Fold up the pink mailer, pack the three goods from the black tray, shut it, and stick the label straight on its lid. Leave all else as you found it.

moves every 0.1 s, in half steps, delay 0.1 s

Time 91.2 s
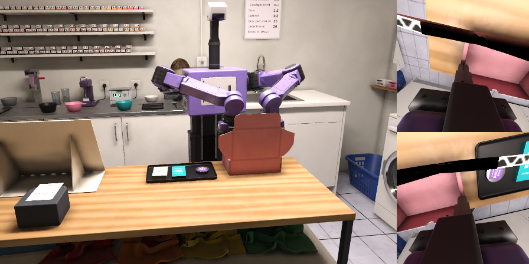C517 R528615557488599498401488489000e462539593 L579615562512599501401512489000e617542630

R456450496501502498500e450476511 L525426505e520464521
R415450488500502496500e412480517 L551400515e539454536
R380472480501504494540e389498521 L572402527500500500538e554458547
R355500472501504494540e376514528 L590414533e560464555
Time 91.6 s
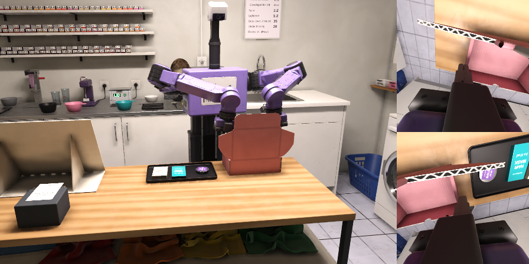C517 R523610556489599498401489490000e455536594 L583606563512599501401512489000e619537633

R348512468502506492540e376522535 L592424532e558468556
R345518464502506492528e382526541 L568448523e539480541
R344520466501506494500e393530547
R344518466501504494500e402534550
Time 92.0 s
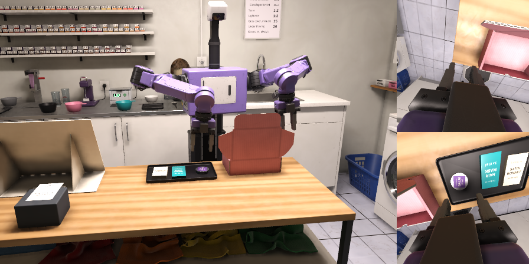C517 R498610551494600499400494492067e435539599 L597593568512599501401512489038e629532642

R343520468501504494500 L502498501
R343520465501504494500
R352518468501506494500
R395512479
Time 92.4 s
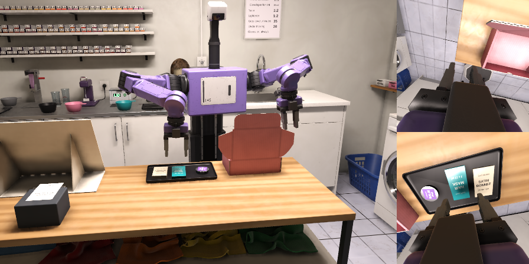C517 R473613545498600500400498495067e419544607 L598592569512599501401512489038e630532643

R444506489
hold
R498500499
hold
